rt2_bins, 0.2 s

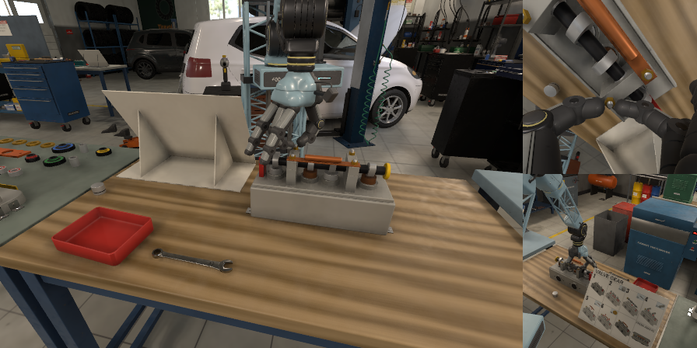R 658 -122 160, 1 0 -100, 38 -93 1, 12, tips 0 -19 158, 30 111 167, 0 17 160, -30 114 166. Base. Camera 1221 -312 394, -87 16 -47, 18 98 0

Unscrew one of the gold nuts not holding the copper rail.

0 128 128 128 129 128 59 233 128 128 128 128 132 125 128 128 128 128 131 126 128 128 128
